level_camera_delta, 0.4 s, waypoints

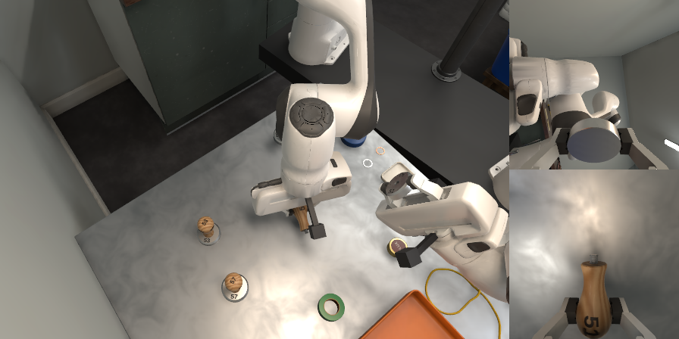R 93 737 304, 2 99 -14, -97 -1 -25, 33. L 237 541 261, -76 -44 48, 37 -90 -24, 50. Camera 796, 0 88 48, 100 0 0

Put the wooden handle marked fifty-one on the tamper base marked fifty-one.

R511404509512470508467 L500500499500500500490
